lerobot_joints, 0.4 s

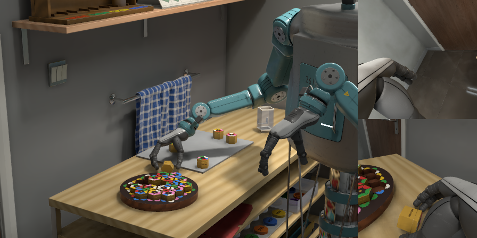R joints -17 33 16 91 67 -33 12, 395 -433 24, 30 51 -81, 86 -51 0, 56, tips 15 11 124, 21 82 126, 4 82 125. L joints 31 39 -26 139 29 -107 46, 413 216 258, 0 0 -100, -100 0 0, 96, tips 15 12 123, 21 -106 124, 4 -106 125. Torso joints 349. Base. Camera 1230 1255 767, -44 -85 -29, -89 46 0
{"right_j1.pos": -17.1, "right_j2.pos": 33.2, "right_j3.pos": 15.8, "right_j4.pos": 90.9, "right_j5.pos": 66.5, "right_j6.pos": -32.9, "right_j7.pos": 11.7, "right_grip.pos": 59, "right_thumb_x.pos": 15.3, "right_thumb_y.pos": 11.1, "right_thumb_z.pos": 124.3, "right_index_x.pos": 21.0, "right_index_y.pos": 82.3, "right_index_z.pos": 125.5, "right_middle_x.pos": 4.1, "right_middle_y.pos": 82.4, "right_middle_z.pos": 125.4, "left_j1.pos": 31.3, "left_j2.pos": 38.8, "left_j3.pos": -25.7, "left_j4.pos": 139.0, "left_j5.pos": 29.4, "left_j6.pos": -106.8, "left_j7.pos": 46.5, "left_grip.pos": 100, "left_thumb_x.pos": 15.2, "left_thumb_y.pos": 12.0, "left_thumb_z.pos": 123.1, "left_index_x.pos": 21.2, "left_index_y.pos": -105.7, "left_index_z.pos": 124.2, "left_middle_x.pos": 4.1, "left_middle_y.pos": -106.2, "left_middle_z.pos": 125.3, "t1.pos": 348.5, "forward.pos": 0.0, "left.pos": 0.0, "turn_left.pos": 0.0}

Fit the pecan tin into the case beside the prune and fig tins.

{"right_j1.pos": -17.0, "right_j2.pos": 33.1, "right_j3.pos": 15.7, "right_j4.pos": 90.8, "right_j5.pos": 66.5, "right_j6.pos": -32.8, "right_j7.pos": 11.6, "right_grip.pos": 47, "right_thumb_x.pos": 15.3, "right_thumb_y.pos": 17.1, "right_thumb_z.pos": 124.3, "right_index_x.pos": 21.0, "right_index_y.pos": 77.3, "right_index_z.pos": 125.5, "right_middle_x.pos": 4.1, "right_middle_y.pos": 77.4, "right_middle_z.pos": 125.4, "left_j1.pos": 31.3, "left_j2.pos": 38.8, "left_j3.pos": -25.7, "left_j4.pos": 139.0, "left_j5.pos": 29.4, "left_j6.pos": -106.8, "left_j7.pos": 46.5, "left_grip.pos": 100, "left_thumb_x.pos": 15.2, "left_thumb_y.pos": 12.0, "left_thumb_z.pos": 123.1, "left_index_x.pos": 21.2, "left_index_y.pos": -105.7, "left_index_z.pos": 124.2, "left_middle_x.pos": 4.1, "left_middle_y.pos": -106.2, "left_middle_z.pos": 125.3, "t1.pos": 348.5, "forward.pos": 0.1, "left.pos": -0.1, "turn_left.pos": 0.0}
